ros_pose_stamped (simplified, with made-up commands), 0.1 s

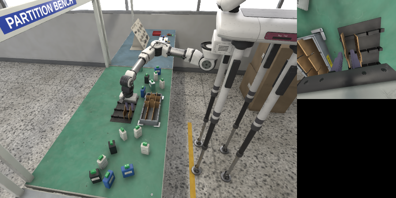R 700 317 73, 0 -1 -100, 99 14 0, 24. Base. Camera 320 1067 852, 24 -73 -64, -96 -29 -2
pose: {position: {x: 0.6997, y: 0.3165, z: 0.0731}, orientation: {x: 0.655, y: 0.756, z: -0.001, w: 0.003}}
gripper: {position: 0.0241}
base: {forward: 0.0000, left: 0.0000, turn_left: 0.000}

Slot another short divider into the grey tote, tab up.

pose: {position: {x: 0.7000, y: 0.3162, z: 0.0695}, orientation: {x: 0.655, y: 0.755, z: 0.000, w: 0.003}}
gripper: {position: 0.0001}
base: {forward: -0.0002, left: -0.0001, turn_left: 0.000}
